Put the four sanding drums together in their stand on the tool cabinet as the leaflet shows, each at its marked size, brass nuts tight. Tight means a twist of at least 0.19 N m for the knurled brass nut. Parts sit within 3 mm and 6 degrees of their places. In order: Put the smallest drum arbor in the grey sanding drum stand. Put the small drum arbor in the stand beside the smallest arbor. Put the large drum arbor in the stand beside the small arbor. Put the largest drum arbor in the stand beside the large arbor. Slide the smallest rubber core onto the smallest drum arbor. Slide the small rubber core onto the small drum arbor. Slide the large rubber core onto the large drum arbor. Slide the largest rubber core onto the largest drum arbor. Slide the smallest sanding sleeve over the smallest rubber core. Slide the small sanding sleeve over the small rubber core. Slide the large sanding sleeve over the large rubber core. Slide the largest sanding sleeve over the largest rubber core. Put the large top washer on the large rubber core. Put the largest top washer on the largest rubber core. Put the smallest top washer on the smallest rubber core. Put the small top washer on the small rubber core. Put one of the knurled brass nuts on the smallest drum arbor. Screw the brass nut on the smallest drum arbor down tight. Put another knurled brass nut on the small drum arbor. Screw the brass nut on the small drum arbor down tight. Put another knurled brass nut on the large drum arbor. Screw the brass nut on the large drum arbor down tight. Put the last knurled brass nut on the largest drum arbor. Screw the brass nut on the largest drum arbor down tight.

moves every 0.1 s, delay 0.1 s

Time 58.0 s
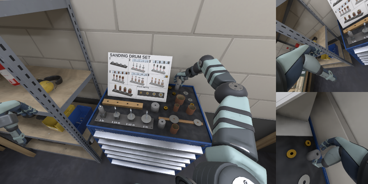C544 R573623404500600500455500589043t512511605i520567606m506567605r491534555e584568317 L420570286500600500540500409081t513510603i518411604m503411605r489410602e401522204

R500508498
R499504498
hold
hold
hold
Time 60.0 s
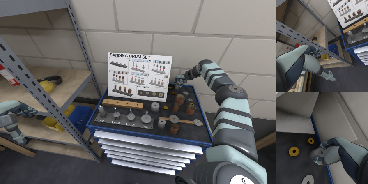C544 R573627404500600500455500589027t512518605i520558606m506558606r491534555e585570316 L420570286500600500540500409081t513510603i518411604m503411605r489410602e401522204

Rt501515496i499492498m499494498
R501496497501499500500i499492498m500493498r500500497
R502489493501498500500t502514496i499491498m500493498
R504483485500497500500r500500498
R505479475500495499500r500500498
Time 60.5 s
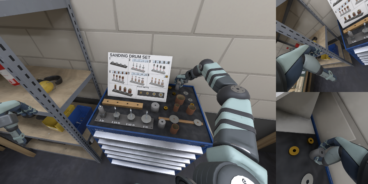C544 R574625403500600500454499589024t512520604i520558605m505558605r491534552e587569315 L420570286500600500540500409081t513510603i518411604m503411605r489410602e401522204

R500476466500493500500r500500498
R491473460500492500500
R481473459500491500500r500501498
R472475461500490500500
R465477464499489500500
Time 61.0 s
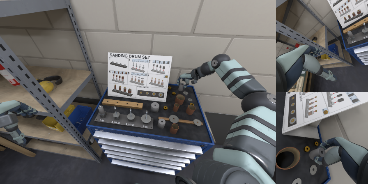C543 R570612384500600501441499581024t513521604i520557605m505557605r491534549e603568301 L420570286500600500540500409081t513510603i518411604m503411605r489410602e400523204

R460480467499489500500r500501498
R458482470500489500500e500499500
R456483471500489500500e496497504
R455485473499489501500e493494507
R453486474499488501500
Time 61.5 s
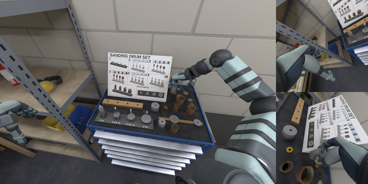C543 R551603368501600501427500568024t513521604i520557605m505557605r491535547e604567300 L420570286500600500540500409081t513510603i518411604m503411605r489410602e400522204

R452487475500488500500
R452488477500488500500
R451489478500488501500
R450490479500489501500
R450492479500489500500
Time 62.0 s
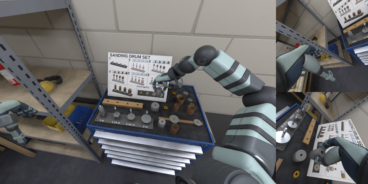C543 R522596354500600501412500548024t513521604i520557605m505557605r491535547e595559307 L420570286500600500540500409081t513510603i518411604m503411605r489410602e401522204

R450492479500488500500
R450493480500489500500
R450495481500490500500
R450496482500490501500
R449497483500490501500
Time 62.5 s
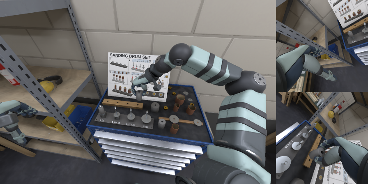C543 R497593344501600501405501531024t513521604i520557605m505557605r491535547e582552314 L420570286500600500540500409081t513510603i518411604m503411605r489410602e401522204

R452500485500491501500
R458502487500493500500
R466503490500495500500
R475504493500496501500e477503507
R485504495
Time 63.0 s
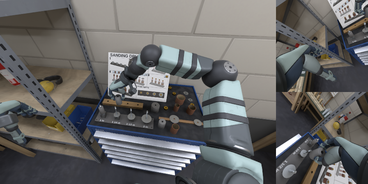C543 R473593336501600500401501516024t513521604i520557605m505557605r491535547e563547319 L420571286500600500540500409081t513510603i518411604m503411605r489410602e401522204

hold
R500499499
R501499499
hold
hold
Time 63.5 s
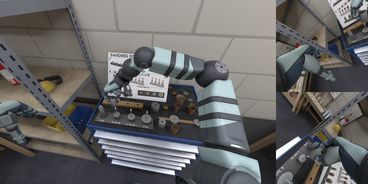C543 R469595335500600500401500514024t513521604i520557605m505557605r491535547e559549320 L420571286500600500540500409081t513510603i518411604m503411605r489410602e401522204

hold
R502500500
hold
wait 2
R500503499
R500507499
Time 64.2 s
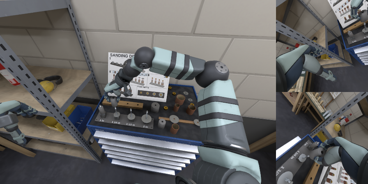C543 R469595335500600500401500514024t513521604i520557605m505557605r491535547e559549321 L420571286500600500540500409081t513510603i518411604m503411605r489410602e401522204

R501507498500499499500
R501506498
R500507499
R501509499
R501515499
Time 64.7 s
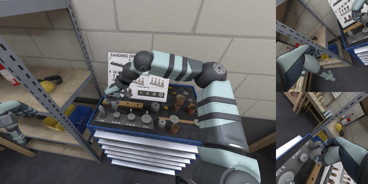C543 R469599335501600500401501513024t513521604i520557605m505557605r491535547e559551321 L420571286500600500540500409081t513510603i518411604m503411605r489410602e401522204

R501522499
R501527499
R501529499
R501523499
R501516499
